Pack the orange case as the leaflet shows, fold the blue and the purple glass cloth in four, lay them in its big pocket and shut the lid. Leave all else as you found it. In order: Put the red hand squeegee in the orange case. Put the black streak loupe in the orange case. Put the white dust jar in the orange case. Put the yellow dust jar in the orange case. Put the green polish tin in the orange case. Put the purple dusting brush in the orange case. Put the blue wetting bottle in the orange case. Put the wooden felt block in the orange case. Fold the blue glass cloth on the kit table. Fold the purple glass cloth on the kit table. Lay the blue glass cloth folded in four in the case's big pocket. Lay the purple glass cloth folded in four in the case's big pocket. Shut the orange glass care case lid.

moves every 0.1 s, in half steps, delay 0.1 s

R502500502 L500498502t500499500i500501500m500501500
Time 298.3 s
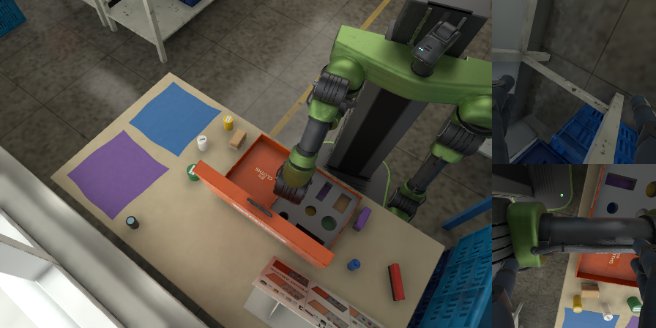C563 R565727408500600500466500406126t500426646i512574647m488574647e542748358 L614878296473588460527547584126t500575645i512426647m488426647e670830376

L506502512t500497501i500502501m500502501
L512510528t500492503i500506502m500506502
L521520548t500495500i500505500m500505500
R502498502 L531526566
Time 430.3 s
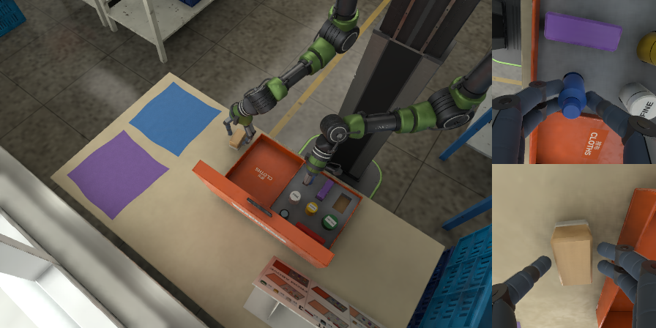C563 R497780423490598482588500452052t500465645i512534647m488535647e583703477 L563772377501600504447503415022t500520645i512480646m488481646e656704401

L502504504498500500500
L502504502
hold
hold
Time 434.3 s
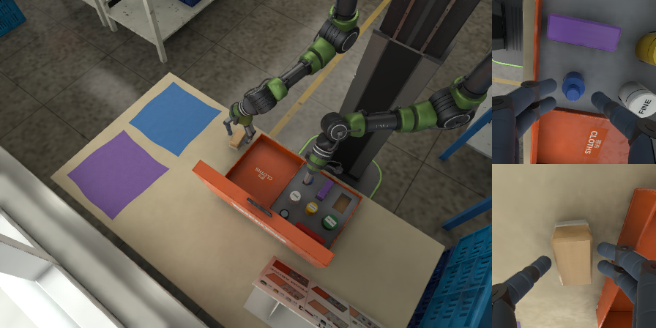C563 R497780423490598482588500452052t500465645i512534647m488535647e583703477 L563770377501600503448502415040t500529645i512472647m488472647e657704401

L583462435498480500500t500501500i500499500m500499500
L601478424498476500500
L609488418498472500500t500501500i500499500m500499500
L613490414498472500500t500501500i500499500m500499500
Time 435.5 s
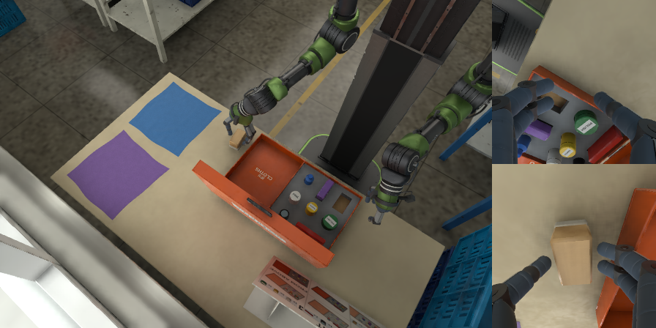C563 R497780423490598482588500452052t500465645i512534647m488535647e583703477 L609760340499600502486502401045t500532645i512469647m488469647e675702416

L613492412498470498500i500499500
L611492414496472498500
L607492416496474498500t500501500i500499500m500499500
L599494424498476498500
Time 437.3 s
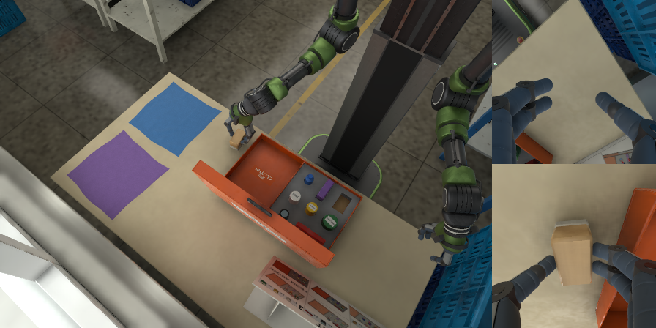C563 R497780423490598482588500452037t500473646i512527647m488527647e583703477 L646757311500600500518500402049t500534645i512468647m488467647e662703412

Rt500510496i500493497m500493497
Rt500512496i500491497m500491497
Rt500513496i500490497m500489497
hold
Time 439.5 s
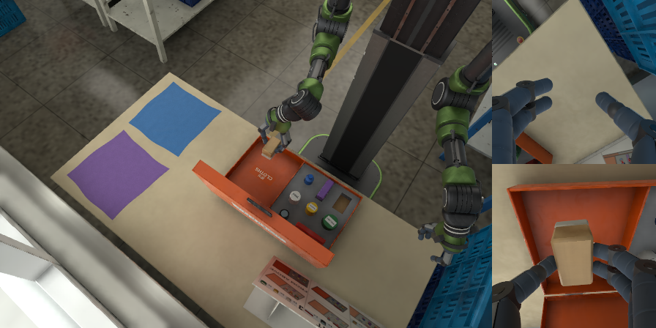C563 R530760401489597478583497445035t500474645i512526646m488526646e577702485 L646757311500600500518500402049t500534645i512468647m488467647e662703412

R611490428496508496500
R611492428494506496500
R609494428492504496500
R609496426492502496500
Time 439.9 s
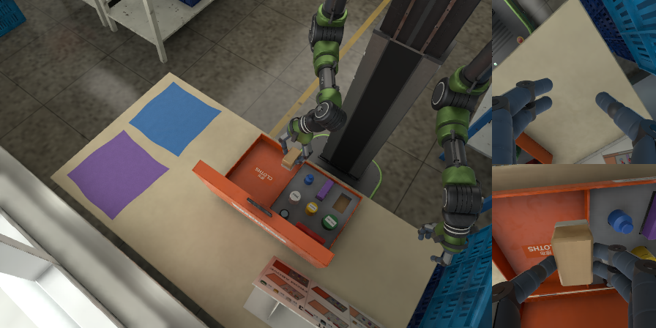C563 R547759389489597477581495441035t500474645i512526646m488526646e572703478 L646757311500600500518500402049t500534645i512468647m488467647e662703412

R607498424490500496500
R607502424490500496500
R605504424
R605508424
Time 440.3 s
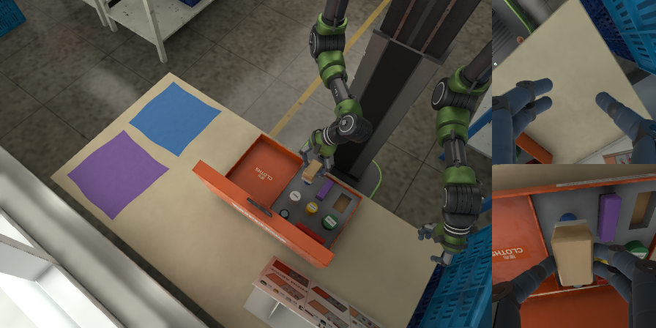C563 R565759376490596472580491441035t500474645i512526646m488526646e571704467 L646758311500600500518500402049t500534645i512468647m488467647e662703412

R605512424
R601516428
R593520431504500500500
R573530447510500502500
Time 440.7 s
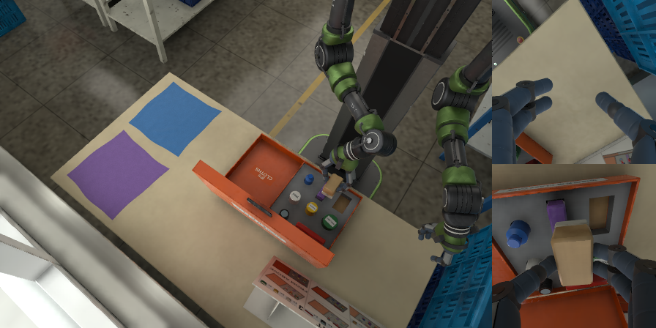C563 R581761364491595471580490441035t500474645i512526646m488526646e576702453 L646758311500600500518500402049t500534645i512468647m488467647e662703412

R549538463516500502500
R526544480518500502500
R512544492516500502500
R504540500512500502500
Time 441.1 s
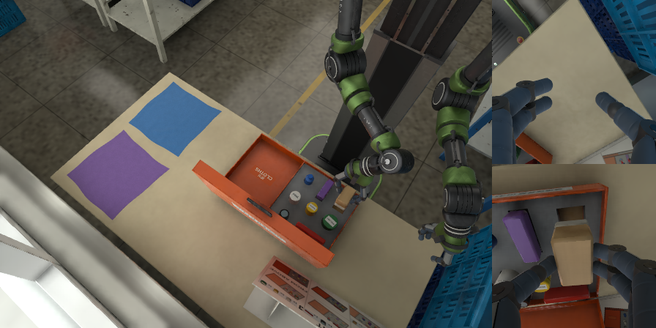C563 R591767356489597478580495440035t500474645i512526646m488526646e582699439 L646758311500600500518500402049t500534645i512468647m488467647e662703412

R500532502
R500520502
hold
hold
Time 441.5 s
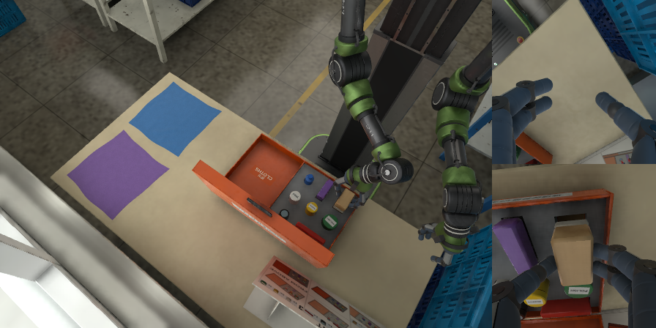C563 R591772356488598483580499440035t500474645i512526646m488526646e584697434 L646758311500600500518500402049t500534645i512468647m488467647e662703413

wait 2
R500500504
R502502506500498500500
R502504506
R500504506
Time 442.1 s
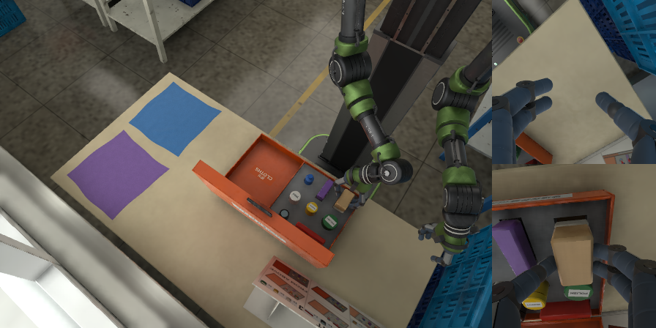C563 R592773356488598483580499440035t500474645i512526646m488526646e584697434 L646758311500600500518500402049t500534645i512468647m488467647e662703412

hold
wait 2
R500500504
hold
R502502504
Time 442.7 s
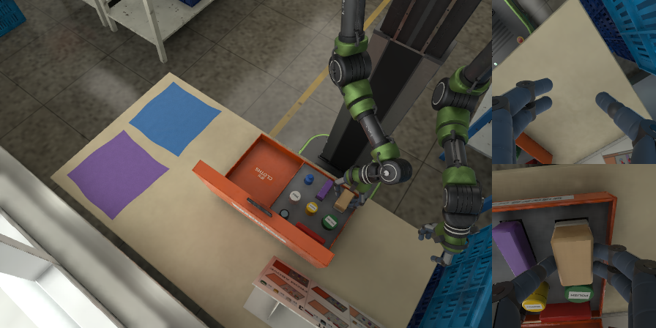C563 R591774357488598483581499441035t500474645i512526646m488526646e584697434 L646758311500600500518500402049t500534645i512468647m488467647e662703412

R502504504
R502508502
R500510502
R500512502
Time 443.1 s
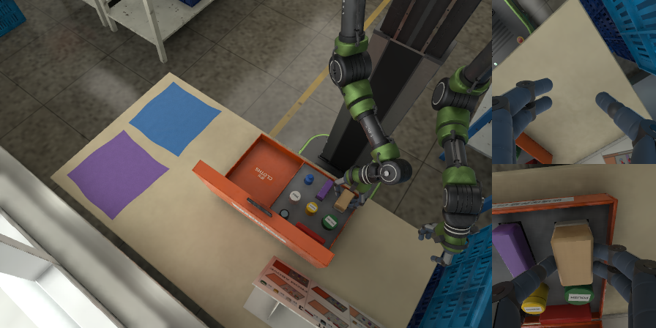C563 R592775357488598483581499441035t500474645i512526646m488526646e584697434 L646758311500600500518500402049t500534645i512468647m488467647e662703412

R500514502
R500516502
R500516502
R500516502
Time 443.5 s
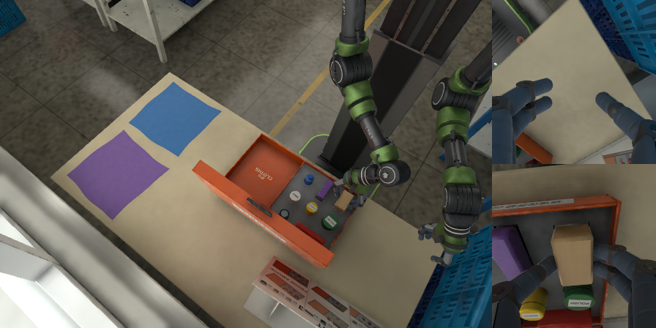C563 R592778357488598483581499441035t500474645i512526646m488526646e584696433 L646758311500600500518500402049t500534645i512468647m488467647e662703412

R500512502
hold
R498504504
hold
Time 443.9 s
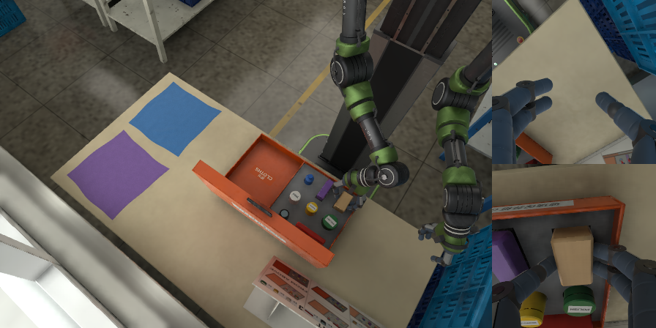C563 R592780357488598483581499441035t500474645i512526646m488526646e584696432 L646758311500600500518500402049t500534645i512468647m488467647e662703412

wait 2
R500500502t500506499i500494499m500494499 L500498502
Rt500499500i500499500m500499500
Rt500498500i500502500m500502500
Rt500497500i500503500m500503500
Rt500497500i500504500m500504500
Rt500497500i500504500m500504500
Rt500497500
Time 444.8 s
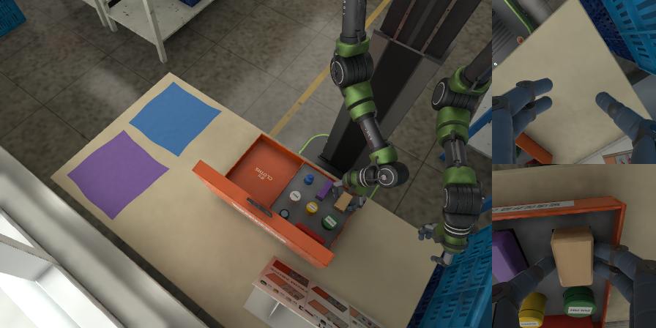C563 R592780357488598483581499441041t500471645i512529646m488529647e584696432 L646758311500600500518500402049t500534645i512468647m488467647e662703412

Rt500497500
hold
hold
Rt500499501
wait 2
R500486502
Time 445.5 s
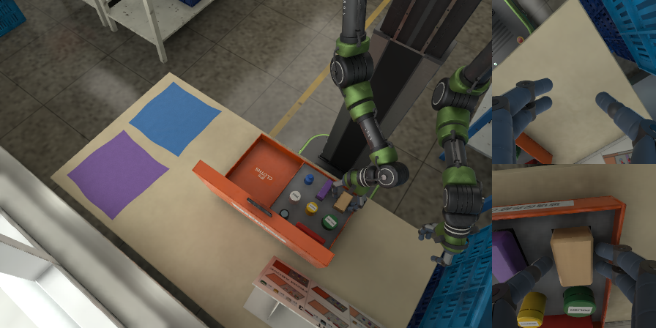C563 R592780357488598483581499441048t500467646i512532646m488532647e584696432 L646758311500600500518500402049t500534645i512468647m488467647e662703412

R500472504t500499500i500501500m500501500
R498452504
R496438504500496498500
R490436506500490498500
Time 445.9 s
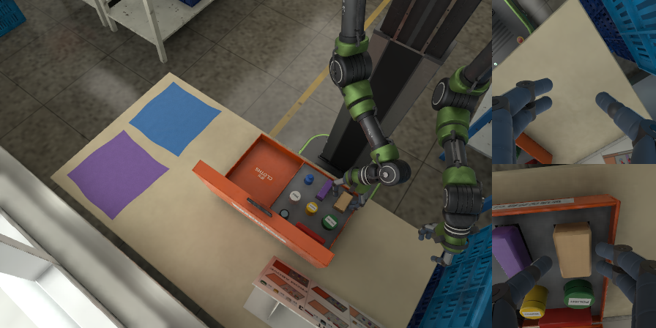C563 R592775357488598483581499441049t500466646i512533646m488532647e584697434 L646758311500600500518500402049t500534645i512468647m488467647e662703412

R482442512502480500500
R472456516504470500500
R464468519504462500500
R460476519504456500500
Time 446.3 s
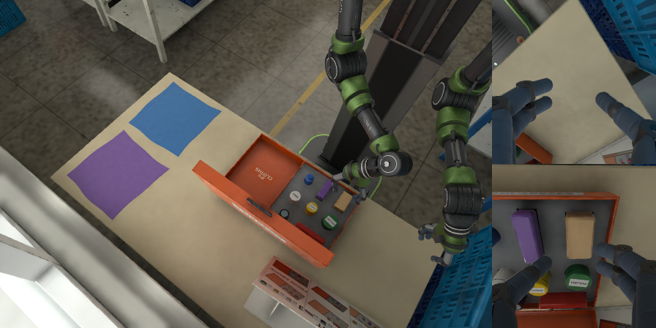C563 R589767358491598483587499451050t500466646i512533646m488533647e581699439 L646758311500600500518500402049t500534645i512468647m488467647e662703412

R460480521504454500500t500499500i500501500m500501500
R460480521504454500500
R460480521504454500500
R460480519504454500500
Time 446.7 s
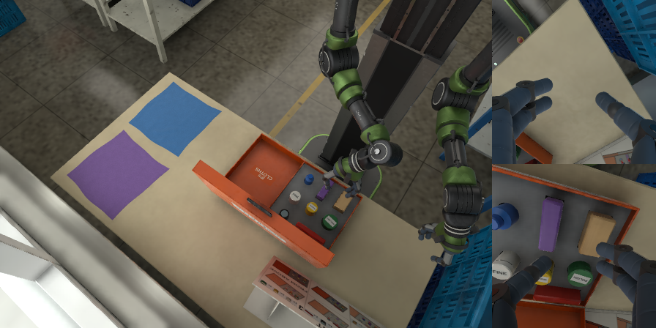C563 R583763361496599484596499474051t500465646i512533646m488533646e578701447 L646757311500600500518500402049t500534645i512468647m488467647e662703412

R458482521504454500500m500501500
R454482521504454500500
R450482525504454502500 L498498504
R444482527504454502500 L486496510500504500500
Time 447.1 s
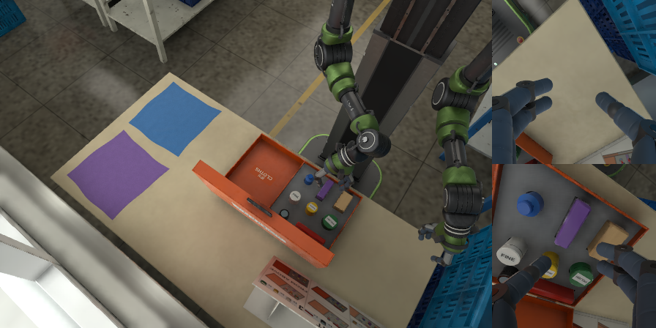C563 R576761364500599486600499499051t500465646i512533646m488534646e574703455 L646758311500600500518500402049t500534645i512468647m488467647e662703412

R436482531506454504500 L470494520500510500500i500499500m500499500
R431482533506454504500 L447492533500518500500
R429482533506454504500t500499500i500501500 L429490543500526500500
R427482533506454504500 L415490551500530502500
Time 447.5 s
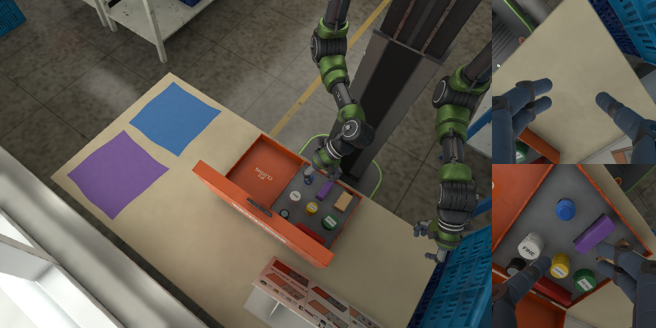C563 R566758369502599490597500524051t500465646i512533646m488534646e572704464 L641757314500600500512500401050t500534645i512467647m488467647e663703414

R427482533506454504500 L409488555500534502500t500501500i500499500
R427482533506454504500 L405488557500534502500
R427482533506454504500 L405488557500534500500
R429482533506454504500 L405488557500534500500
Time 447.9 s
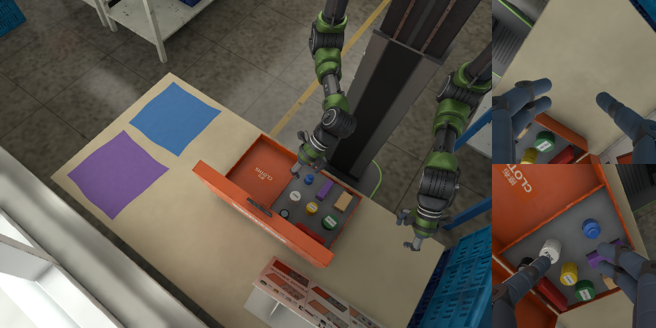C563 R554755374503600494588500548052t500464646i512534646m488534646e571704471 L626755322500600500494500400051t500534645i512467647m488467646e667702416

R432482531506456504500i500501500m500501500 L405490557500536502500t500501500i500499500m500499500
R436484529506458506500 L405490557500536502500
R442486527504464506500 L405488557500536502500
R452488523504470504500 L405488557500534502500
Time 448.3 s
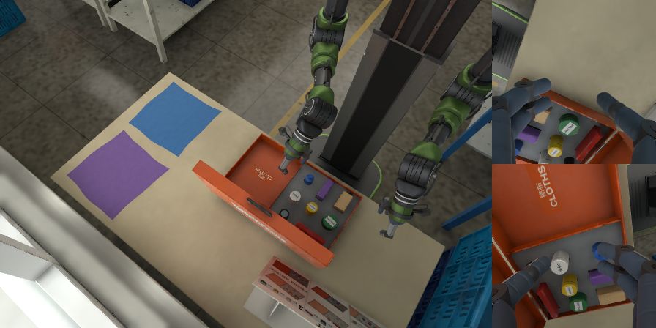C563 R543753378502600498573500568053t500464646i512535646m488534646e573703475 L611754331500600499475500403052t500535645i512466647m488466646e670702415

R464490517502476502500 L405488557502534502500t500501500i500499500m500499500
R478492512502484502500 L405488557502534502500
L409488555502534500500
R496498504 L419490549500530500500
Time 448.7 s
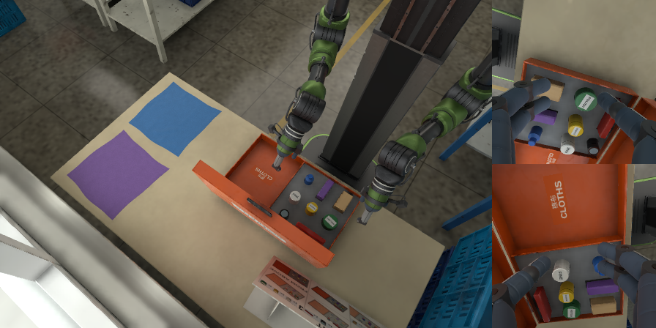C563 R537751381501600500564500577053t500464646i512535646m488535646e574703477 L595752339500600500457500410053t500536645i512465647m488466646e670703411

L431490541500526500500
L456494527
hold
hold
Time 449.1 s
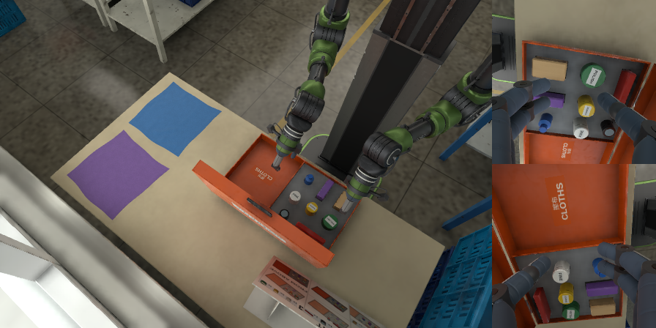C563 R537751381500600500564500577053t500464646i512535646m488535646e574703477 L585751345500600499446500416053t500536645i512465647m488466646e667703407

hold
hold
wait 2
B501498500
B501493500
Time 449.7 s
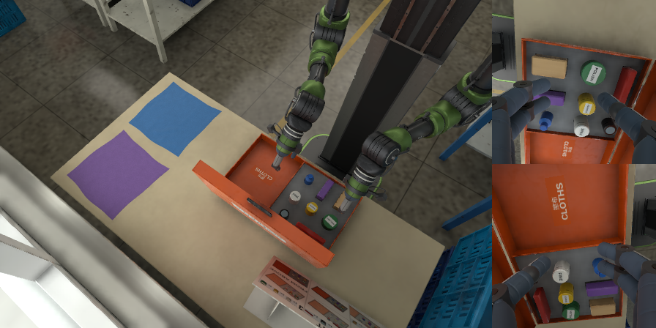C563 R537751381500600500564500577053t500464646i512535646m488535646e574703477 L585751346500600500445500416053t500536645i512465647m488466646e667703406

B500487500
B500480500
B500472500
B500465500
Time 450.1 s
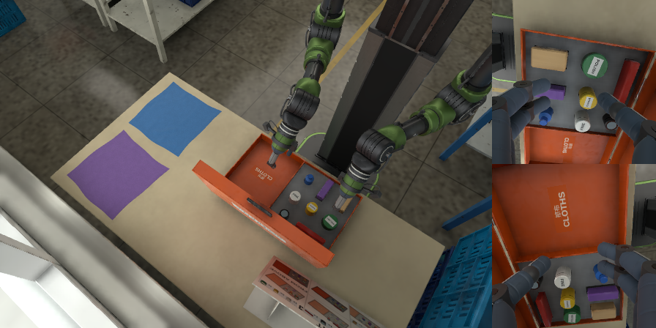C563 R532751384500600500564500577053t500464646i512535646m488535646e570703480 L580751349500600500445500416053t500536645i512465647m488466646e663703409

L496498506 B499459500
B500454500
B500449500
B500445500
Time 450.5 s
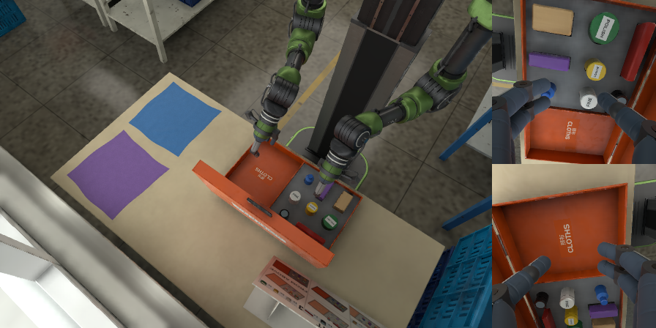C563 R518751396500600500564500577053t500464646i512535646m488535646e557703490 L565751360500600500445500416053t500536645i512465647m488466646e649703419

B500440500
B500436500
B500433500
B499432500
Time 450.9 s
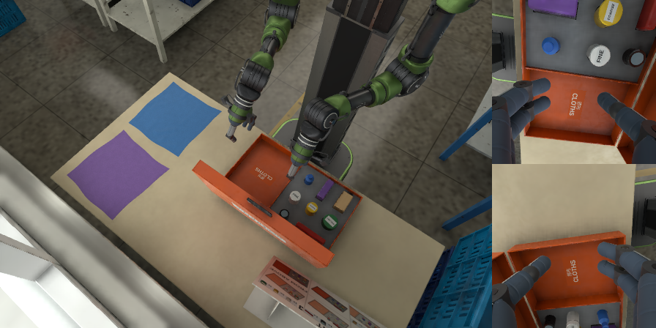C563 R497751411500600500564500577053t500464646i512535646m488535646e537703505 L544751375500600500445500416053t500536645i512465647m488466646e629703434

B500430500
B500429500
B500429500
B499431500
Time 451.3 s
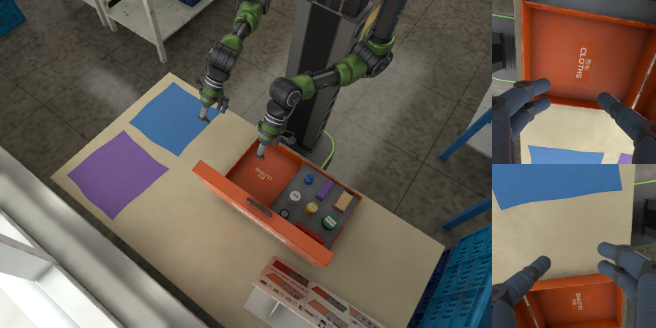C563 R473751429500600500564500577053t500464646i512535646m488535646e513703523 L520751394500600500445500416053t500536645i512465647m488466646e606703452

B500432500
B500434500
B500436499
B499440499
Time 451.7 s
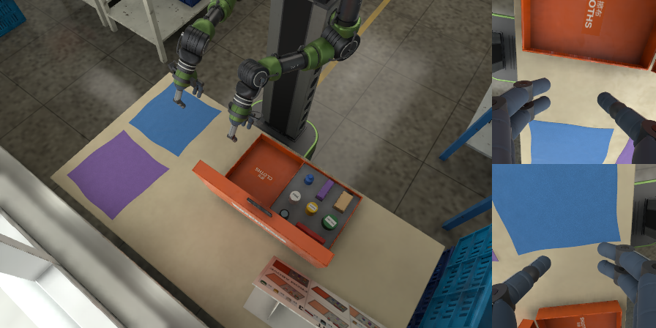C563 R450751446500600500564500577053t500464646i512535646m488535646e490703540 L497751411500600500445500416053t500536645i512465647m488466646e582703469

B500444500
B500449500
B500455500
B500461500
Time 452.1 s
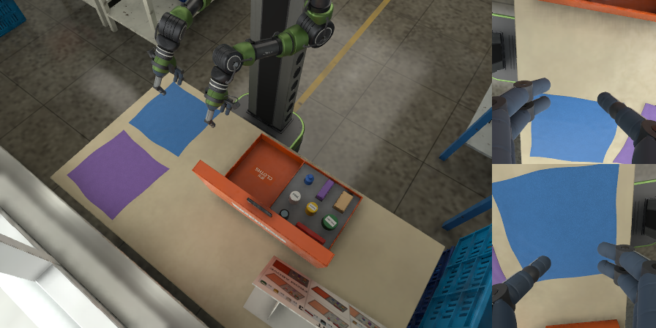C563 R431751461501600500564500577053t500464646i512535646m488535646e470703555 L478751425500600500445500416053t500536645i512465647m488466646e563703484

B500467500
B500473500
B500480500
B500487500
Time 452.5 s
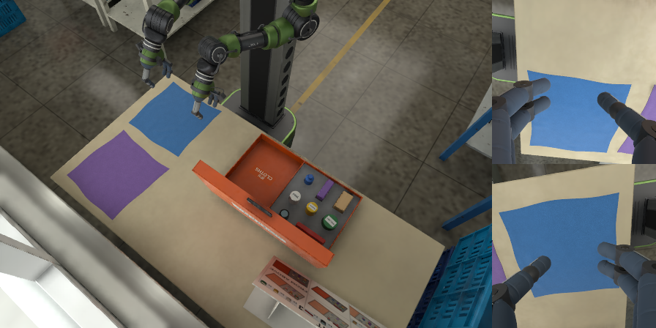C563 R420751469500600500564500577053t500464646i512535646m488535646e459703563 L468751433500600500445500416053t500536645i512465647m488466646e551703493

B500493500
B500494505
B500489515
B500479527
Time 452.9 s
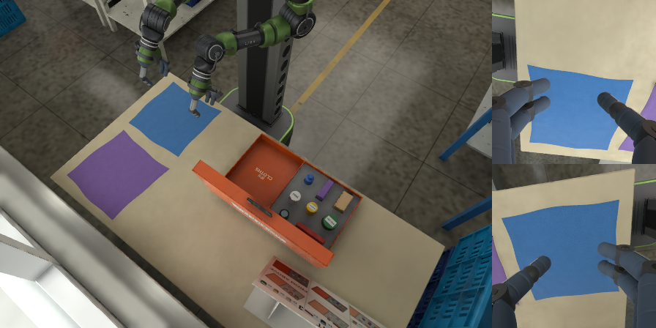C563 R419751469500600500563500578053t500464646i512535646m488535646e455703566 L466751435500600500446500416053t500536645i512465647m488466646e548703495

B501468539
B502458550
B502450559
B503444566
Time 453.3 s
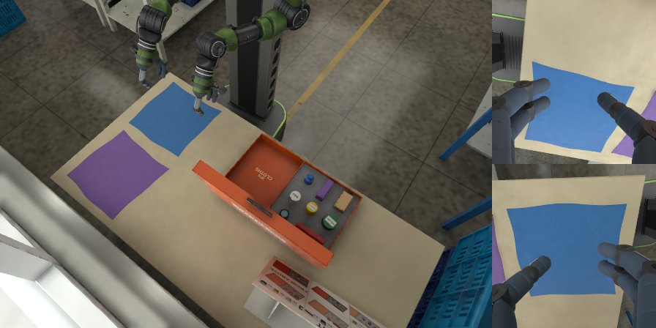C563 R416751467500600500553500585053t500464646i512535646m488535646e443703567 L468751438500600500457500410053t500536645i512465647m488466646e542703506

B504440573
B505437577
B504436579
B504436579
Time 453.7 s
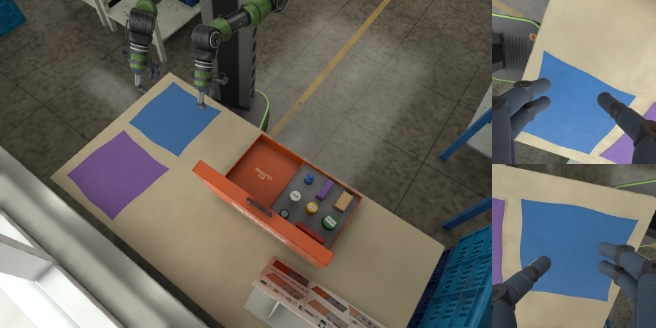C563 R411751462500600500533500594053t500464646i512535646m488535646e417703565 L468751445500600500477500403053t500536645i512465647m488466646e527703527

B504438577
B504441573
B504446566
B503452559
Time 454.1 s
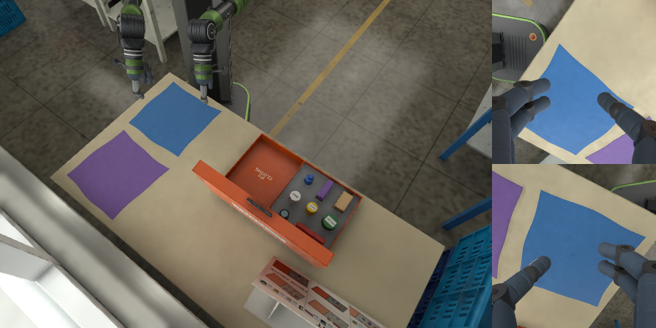C563 R408751456501600500512500599053t500464646i512535646m488535646e391703557 L467750452500600500499500400053t500536645i512465647m488466646e507703545

B502459549
B501468539
B500478527
B500489515
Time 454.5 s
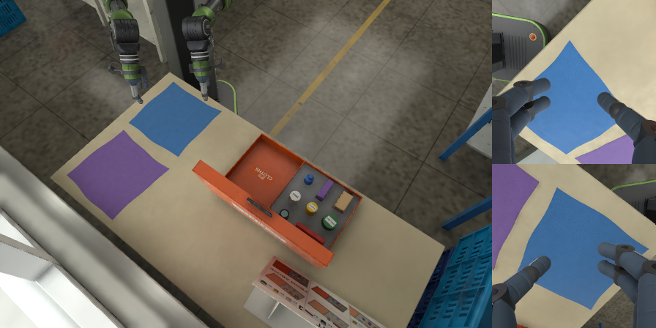C563 R407751451501600500498500600053t500464646i512535646m488535646e374703548 L466751455500600500513500401053t500536645i512465647m488466646e490703554

hold
hold
B500499501
B500497503
